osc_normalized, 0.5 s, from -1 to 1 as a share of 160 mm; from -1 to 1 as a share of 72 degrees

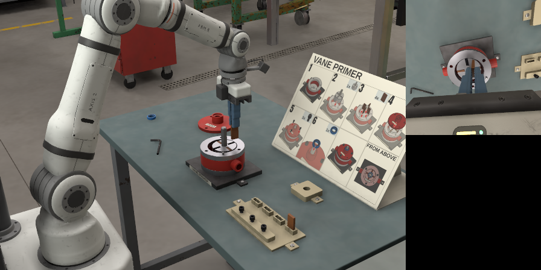R 559 108 997, 0 -1 -100, -5 -100 1, 5. Camera -119 -1048 1632, 40 80 -45, 88 -47 -4

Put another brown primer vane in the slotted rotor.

[-0.017, 0.091, -0.069, -0.002, 0.000, 0.067, 1.00]
